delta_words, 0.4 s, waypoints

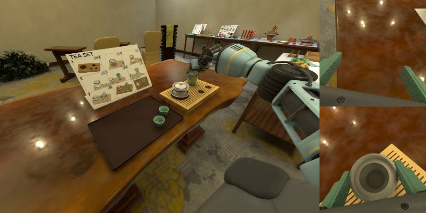R 224 278 740, -14 70 70, 98 -1 21, 75. L -509 229 54, -32 60 73, 93 4 37, 105. Base. Head -33 38. Camera 1165, 0 61 79, 100 0 0

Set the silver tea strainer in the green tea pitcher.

R down 10 tipaway 0 open 19 L away 1 B500500500
